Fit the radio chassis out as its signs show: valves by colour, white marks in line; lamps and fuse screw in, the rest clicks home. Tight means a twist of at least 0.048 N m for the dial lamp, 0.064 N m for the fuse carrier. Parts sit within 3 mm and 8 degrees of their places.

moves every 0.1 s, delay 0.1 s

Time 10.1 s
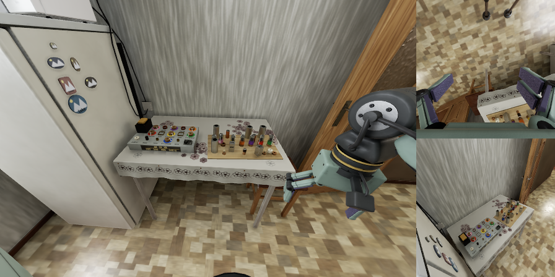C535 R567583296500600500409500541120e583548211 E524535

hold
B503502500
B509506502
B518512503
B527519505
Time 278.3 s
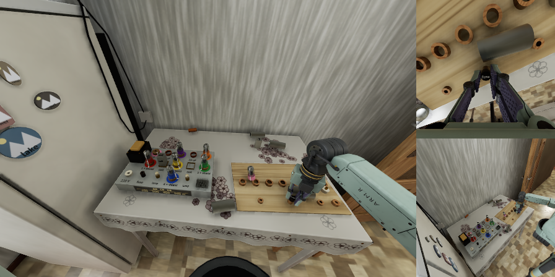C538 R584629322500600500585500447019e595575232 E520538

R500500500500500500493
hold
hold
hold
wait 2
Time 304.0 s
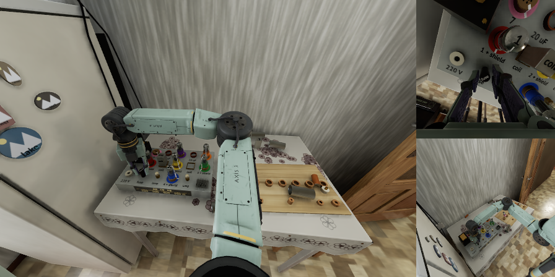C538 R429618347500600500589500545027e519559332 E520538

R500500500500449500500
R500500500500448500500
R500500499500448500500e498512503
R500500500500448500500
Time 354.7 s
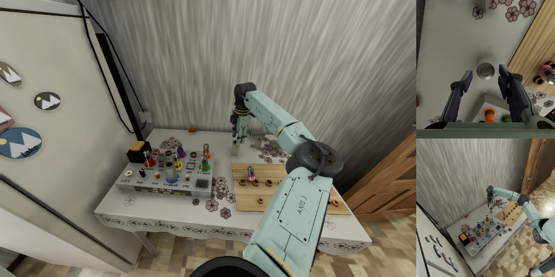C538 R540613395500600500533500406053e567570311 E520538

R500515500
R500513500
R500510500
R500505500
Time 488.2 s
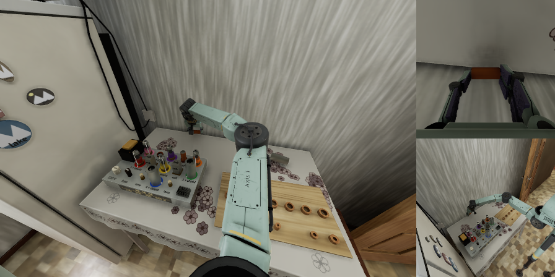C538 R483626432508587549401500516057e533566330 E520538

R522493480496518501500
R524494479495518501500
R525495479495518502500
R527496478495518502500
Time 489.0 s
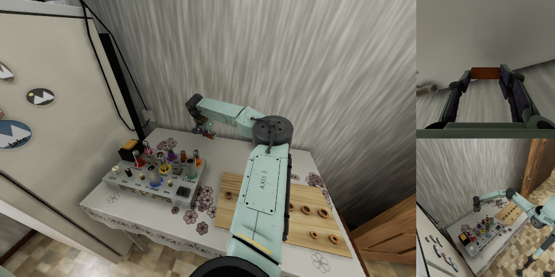C538 R505621413526592530425500566057e544558324 E520538

R526502480496518504500
R525503480497519504500
R524505481497518504500
R524506481497518504500
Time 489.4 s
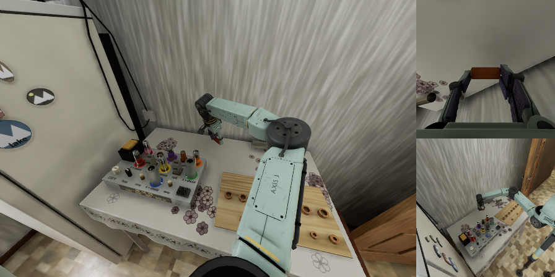C538 R516622404527595518445499584057e552557319 E520538

R522508482497519504500
R520509484498518504500
R518510485498518504500
R515510488499515504500
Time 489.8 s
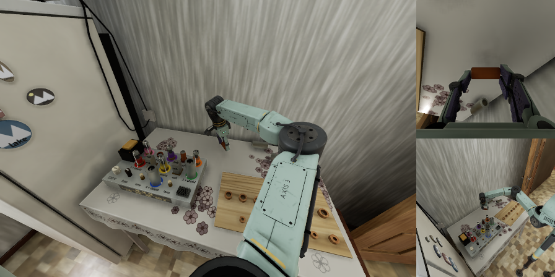C538 R525625396525597508470500596057e558558315 E520538

R511510491499512503500
R509509493499508502500
R508509494500505501500
R505510495
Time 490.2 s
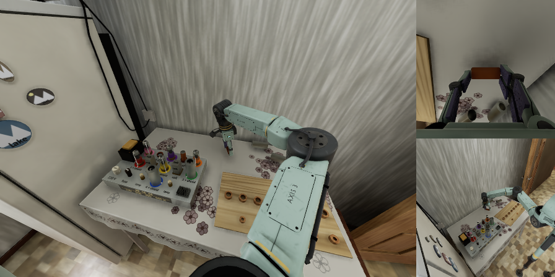C538 R531629391521598502489500599057e563560312 E520538

R502509497
R501507499
R500504500
R500503500
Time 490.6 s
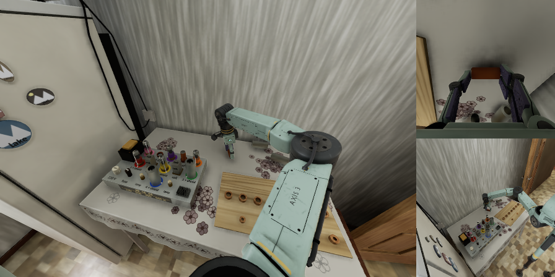C538 R532633390521598502491500600057e564562311 E520538

R500503500
hold
R500502500
hold
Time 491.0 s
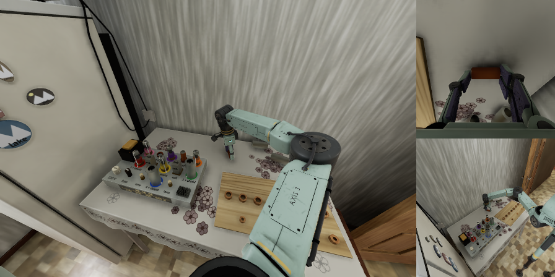C538 R532635390521598502491500600057e565563311 E520538

hold
R500501500500500500510
hold
hold
hold
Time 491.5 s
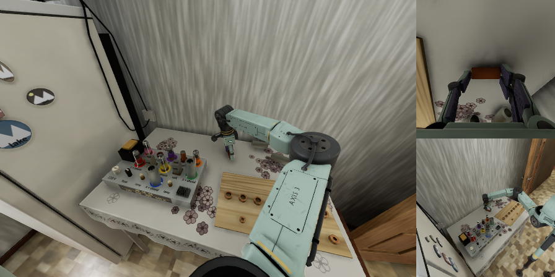C538 R532635390521598502491500600062e564563311 E520538

R500498500
R500494500
R500489500
R500486501
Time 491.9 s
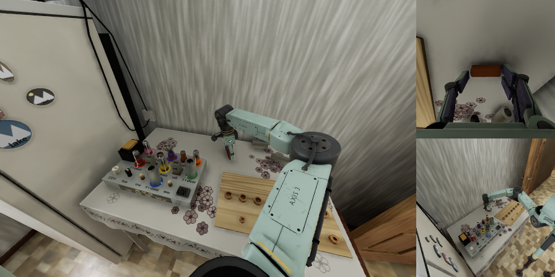C538 R532634390521598502491500600067e564562311 E520538

R500488500500498500500
R500493499500493500500
R501496498500488499468
R501497498500485499500
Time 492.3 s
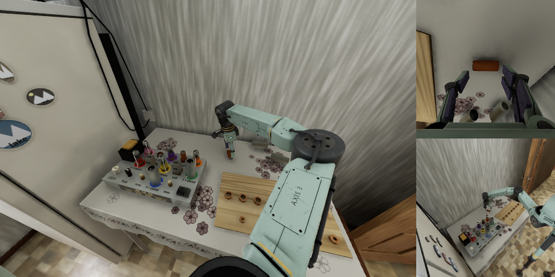C538 R532629390521598503486500599067e565560310 E520538

R500497498500483499500
R500497498500482499500
R500497498500482499500
R501498498501483499500
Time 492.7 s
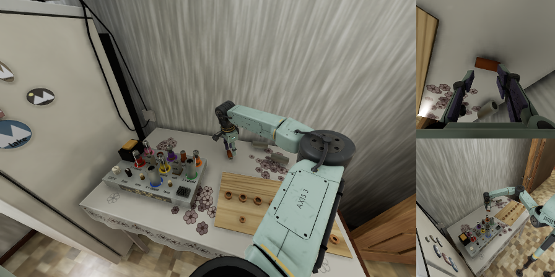C538 R532628389521597508462500592043e567559308 E520538

R501498498501483499500
R500498498501483499500
R500499498500483499500
R500499498500483499500
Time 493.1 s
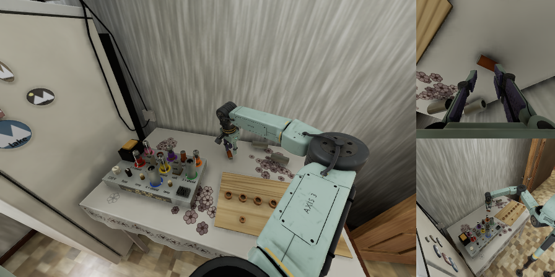C538 R533627388520597515439500580035e570558304 E520538

R501499498501483500500
R501499497501482500500
R501499497501483499500
R500500498501483499500
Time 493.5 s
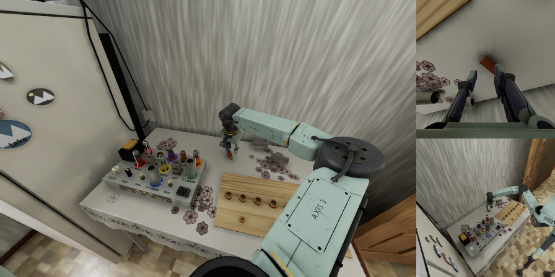C538 R533626387516597521421500561035e574558300 E520538

R500500498501482500500
R500500498501482500500
R501500498501483500500
R500501498501483500500
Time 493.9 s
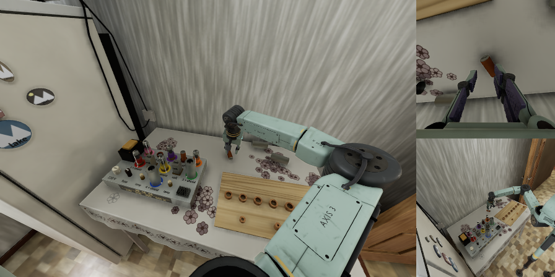C538 R533626386510596526407500538035e577560296 E520538

R500501497501483500500
R500501497501483500500
R500501498501484500500
R500501498501486500500
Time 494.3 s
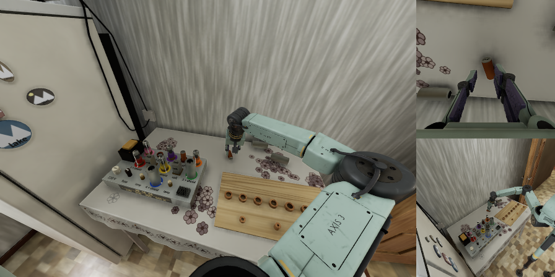C538 R533626385503596529401500512035e581562292 E520538

R500501498501488500500
R501501499501491500500
R500501499500494500500
R500501500500497500500
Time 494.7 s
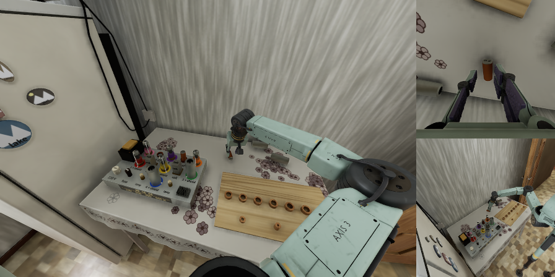C538 R533627384498595531400500494035e583564289 E520538

R500500500
hold
hold
hold
R499504500
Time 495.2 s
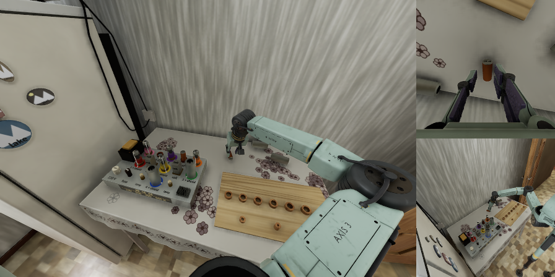C538 R533627384497595531400500491035e583565289 E520538

R498507500500499500500
R497508500500498500500
R497508500
R498508500
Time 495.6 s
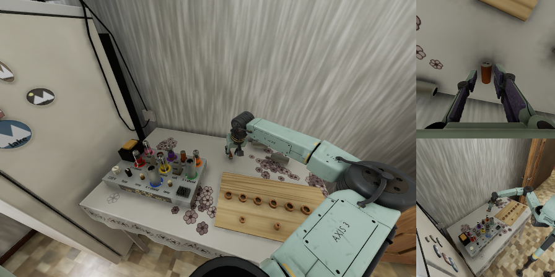C538 R532630384497595531401500489035e583566289 E520538

R500509500
R501509500
R500509500
R500507500
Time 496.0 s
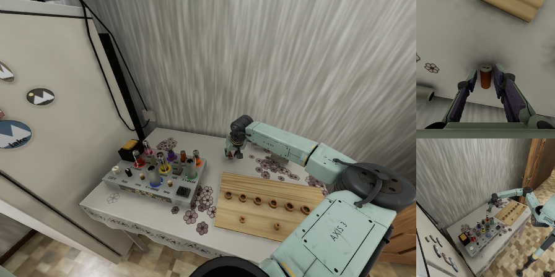C538 R532634384497595531401500489035e583567290 E520538

R500506500
hold
hold
R500500500500500500478
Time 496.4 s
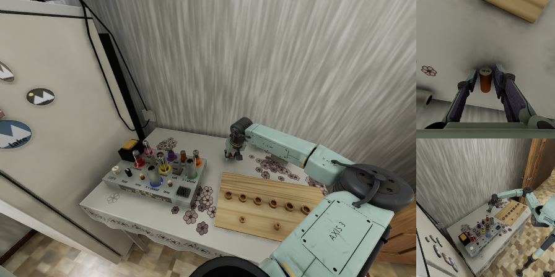C538 R532636384497595531401500489035e583569290 E520538

hold
R500500500
hold
hold
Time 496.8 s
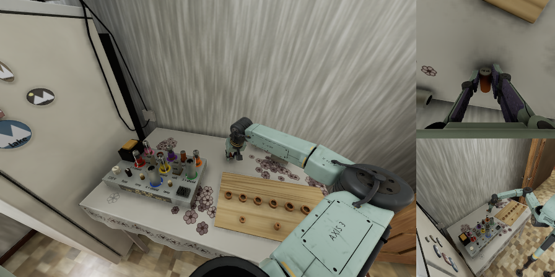C538 R532636384497595531401500489024e583569290 E520538

hold
hold
hold
hold
